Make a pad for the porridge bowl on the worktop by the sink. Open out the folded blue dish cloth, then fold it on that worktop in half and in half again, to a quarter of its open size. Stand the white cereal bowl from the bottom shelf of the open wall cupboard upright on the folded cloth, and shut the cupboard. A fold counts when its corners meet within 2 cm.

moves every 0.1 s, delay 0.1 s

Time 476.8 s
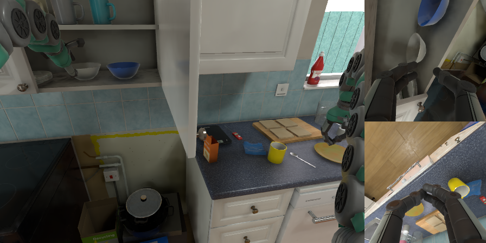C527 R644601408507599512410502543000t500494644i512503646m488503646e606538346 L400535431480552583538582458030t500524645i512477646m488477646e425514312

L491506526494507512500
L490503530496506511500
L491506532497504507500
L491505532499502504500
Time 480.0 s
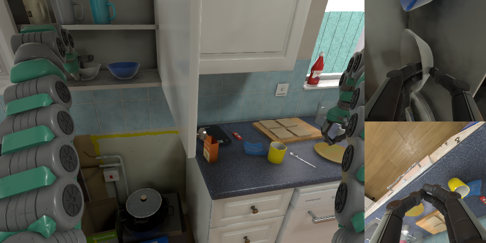C527 R644601408507599512410502543000t500494644i512503646m488503646e606538346 L391547459479556580514583446006t500516645i512493647m488493647e424537350

Lt500491497i500504497m500504497
Lt500491497i500504498m500504497
Lt500492497i500504498m500506497
Lt500492497i500505498m500507497
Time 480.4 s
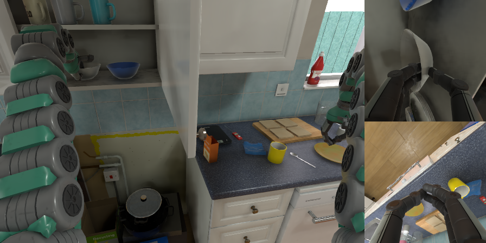C527 R644601408507599512410502543000t500494644i512503646m488503646e606538346 L391548459479556580514583446001t500512645i512495645m488493646e424537350

Lt500491497m500508497
Lt500490496i500506497
Li500507497m500509496
Lt500489496i500508497m500510496
Lt500488495i500508496
Lt500487494i500509496m500511495
hold
Lt500486493i500510495m500512494
hold
L500499500t500484492i500512494m500513493
L501494497
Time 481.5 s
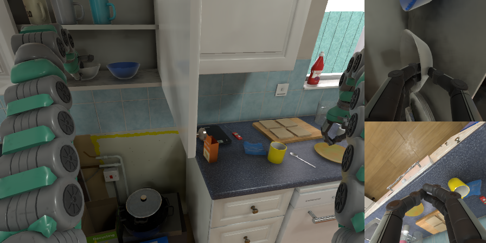C527 R644601408507599512410502543000t500494644i512503646m488503646e606538346 L391548459479556580514583446000t500511644i512496645m488494646e424537350

L502489492t500483492i500513494m500515493
L504486483
L506487477t500481490i500515492m500516492
L507490475
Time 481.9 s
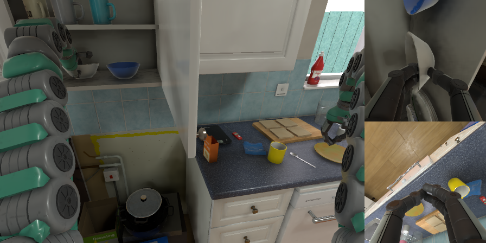C527 R644601408507599512410501543000t500494644i512503646m488503646e606538346 L392544455479556580514583446000t500511644i512494646m488494646e425534346

L506492477t500480490i500518490m500517491
L504495486
L502498494t500479489i500519489m500519490
hold
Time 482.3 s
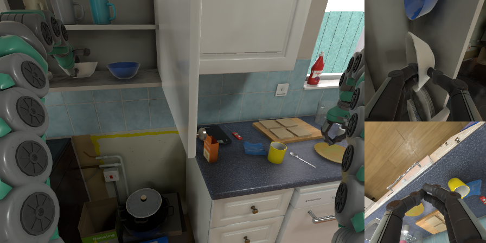C527 R644601408507599512410502544000t500494644i512503646m488503646e606538347 L394541447479556580514583446000t500510644i512494646m488494646e425524334

hold
L502497490502500501500t500477488i500520488m500520489
L505493479505500502500
L508490467506501503500t500476487i500522487m500521488
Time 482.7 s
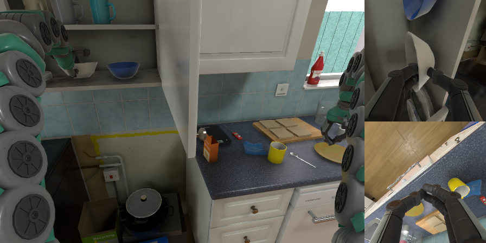C527 R644601408507599512410502543000t500494644i512503646m488503646e606538346 L394541445478555581514584447000t500510644i512495646m488494646e425523332

L510491463506501503500
L513492456506501503500t500475486i500523487m500522487
L514495450505501502500
L515498446503501501500t500474485i500523486m500523487
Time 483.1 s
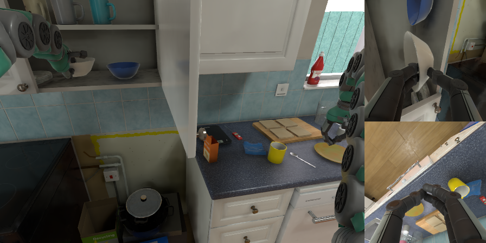C527 R644601408507599512410501544000t500494644i512503646m488503646e606538347 L399537429477546586509589455000t500510644i512495646m488494646e425514311

L516499445503501500500
L516502445502501500500
L517506447502501500500
L516521457501501500500
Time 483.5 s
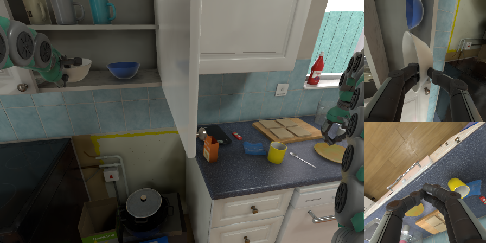C527 R644601408507599512410501543000t500494644i512503646m488503646e606538347 L406538406477542588508591459000t500510644i512495646m488494646e430509285

L514538472501502500500
L512550486
L510555495500502499500
L509556501500502499500
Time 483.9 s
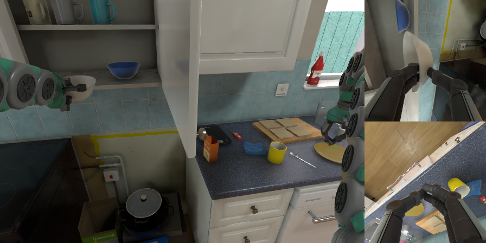C527 R644601408507599512410502544000t500494644i512503646m488503646e606538347 L411554396478540589507592460000t500510644i512495646m488494646e437512273

L509556504500502500500
L511554510500503500500
L514550516500504500500
L517547524500504499500
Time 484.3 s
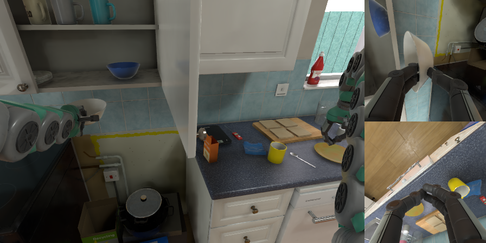C527 R644601408507599512410502543000t500494644i512503646m488503646e606538346 L415577399481540589506591460000t500510644i512495646m488494646e442519280

L520543532500504500500
L522535539500505500500
L523530542500505500500
L523526545501505500500
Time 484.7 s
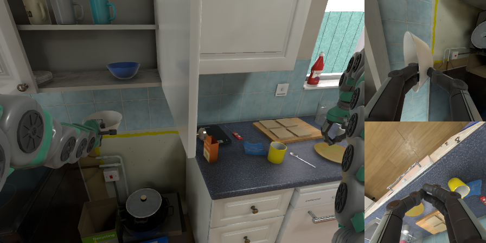C527 R644601408507599512410502544000t500494644i512503646m488503646e606538346 L424594412486541590504591459000t500510644i512495646m488494646e446527298

L523526545501505500500
L524527545501505500500
L525526545501505500500
L527522545501505500500t500475485i500524485m500523486
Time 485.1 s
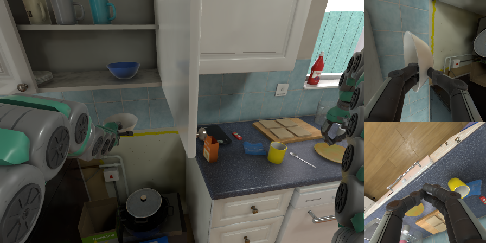C527 R644601408508599512410502544000t500494644i512503646m488503646e606538346 L433605431492541591501591459000t500510644i512495646m488494646e450535317

L529522545501506500500
L532517545501506500500
L534516544501505500500
L536511543501505500500
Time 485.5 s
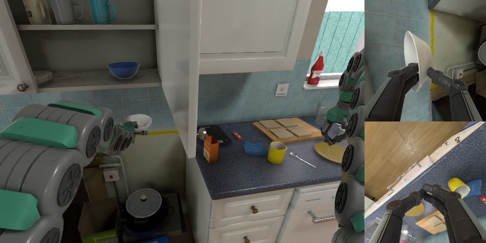C527 R644601408508599512410502544000t500494644i512503646m488503646e606538346 L445614449499542591498591458000t500510644i512495646m488494646e453545334

L539510542501506500500
L541506541501506500500
L541505540501506500500
L540503538501505500500
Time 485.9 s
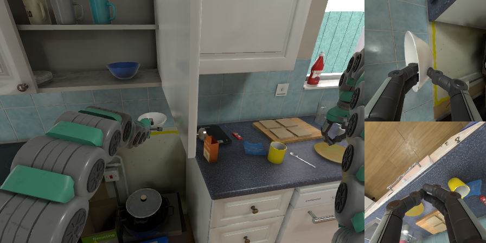C527 R644601408508599512410502543000t500494644i512503646m488503646e606538346 L462618466506542591495591459000t500509644i512495646m488494646e458554348

L537503536502505500500
L532503529501504499500
L522501522501503499500
L512499513
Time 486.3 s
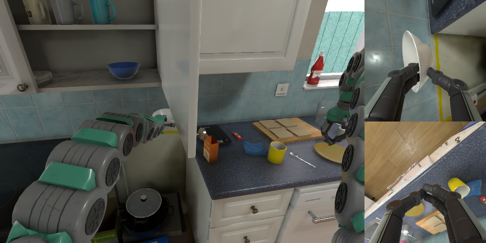C527 R644601408507599512410502544000t500494644i512503646m488503646e606538346 L476620479511542590493591459000t500509644i512495646m488494646e462562360

hold
hold
Lt500476486
L499499500501500500500
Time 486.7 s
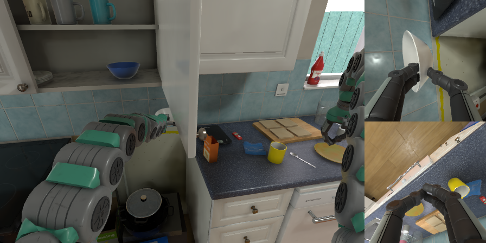C527 R644601408507599512410502543000t500494644i512503646m488503646e606538346 L478620482512541590492591459000t500510644i512495646m488495646e462564362

hold
L503499502
L512499506501501500500
L520500510500503500500
